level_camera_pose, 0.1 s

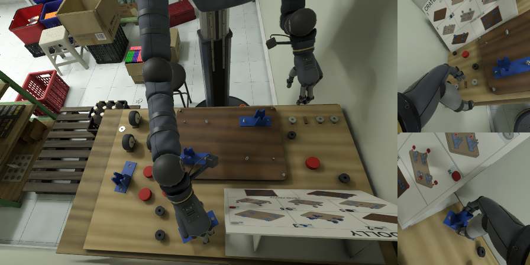R -54 620 69, 0 100 0, 44 0 -90, 34, tips 14 24 126, 22 73 127, 3 73 129, -9 33 67, -19 34 61. L 280 576 479, 0 100 3, -27 -2 96, 63, tips 15 -8 124, 21 -85 125, 4 -86 125, -9 -33 67, -20 -34 61. Camera 1548, -9 86 50, 99 11 0
R486655267500600500544500410034t500500500i500500500m500500500r500500500l500500500 L570644370500600503473498596063t500500500i500500500m500500500r500500500l500500500

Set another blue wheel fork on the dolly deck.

R487643273500600500541500409019t503541485i499481495m501482494l501500500 L570644370500600502473498596063t500501500l501500500
